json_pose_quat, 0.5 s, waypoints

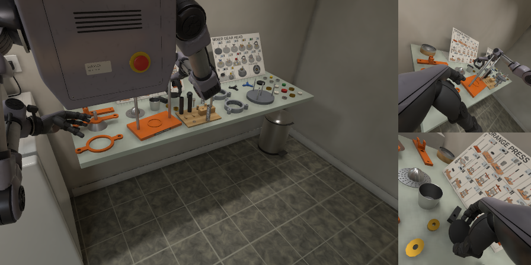R 530 -430 840, -2 -1 -100, 87 50 -2, 53, tips 15 11 124, 23 80 126, 5 79 125, -12 42 57, -28 39 53. L 226 74 951, -33 -84 -44, -94 34 6, 96, tips 15 12 123, 26 -105 124, 5 -106 125, -16 -106 122, -40 -102 103. Base. Camera -607 117 1479, 68 -44 -58, -51 -86 6
{"right": {"position": [0.530, -0.430, 0.840], "rotation": [0.005, -0.502, -0.865, 0.010], "gripper": 0.053, "thumb": [0.015, 0.011, 0.124], "index": [0.023, 0.080, 0.126], "middle": [0.005, 0.079, 0.125], "ring": [-0.012, 0.042, 0.057], "little": [-0.028, 0.039, 0.053]}, "left": {"position": [0.226, 0.074, 0.951], "rotation": [0.447, 0.500, -0.685, 0.284], "gripper": 0.096, "thumb": [0.015, 0.012, 0.123], "index": [0.026, -0.105, 0.124], "middle": [0.005, -0.106, 0.125], "ring": [-0.016, -0.106, 0.122], "little": [-0.040, -0.102, 0.103]}, "base": [0.000, 0.000, 0.000]}

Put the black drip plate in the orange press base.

{"right": {"position": [0.494, -0.332, 0.930], "rotation": [0.025, -0.503, -0.862, 0.055], "gripper": 0.038, "thumb": [0.015, 0.020, 0.123], "index": [0.023, 0.076, 0.125], "middle": [0.005, 0.075, 0.124], "ring": [-0.011, 0.041, 0.058], "little": [-0.027, 0.039, 0.053]}}
